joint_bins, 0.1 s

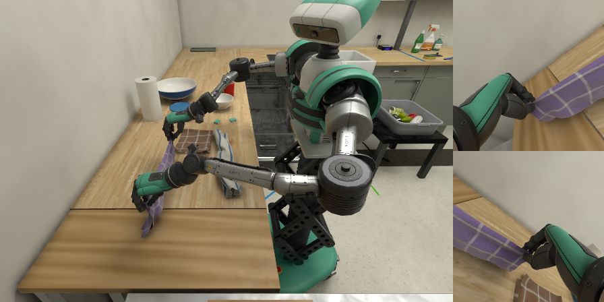R joints 80 23 -92 94 23 -72 84, 588 9 1035, 33 -1 -94, 94 1 33, 0, tips 13 39 124, 23 52 126, 4 52 126, -12 47 122, -27 48 109. L joints 56 74 -63 101 40 -36 48, 586 367 1038, 35 1 -94, -94 -1 -35, 0, tips 14 -35 125, 22 -48 125, 4 -50 125, -12 -47 122, -28 -49 109. Torso joints 353. Base. Camera 337 856 1557, 2 -82 -57, -100 -2 -1

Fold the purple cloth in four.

125 130 126 133 121 126 133 0 128 128 128 128 128 128 128 128 128 128 128 128 128 128 128 123 131 128 133 118 131 138 1 128 128 128 128 128 128 128 128 128 128 128 128 128 128 128 128 128 128 128
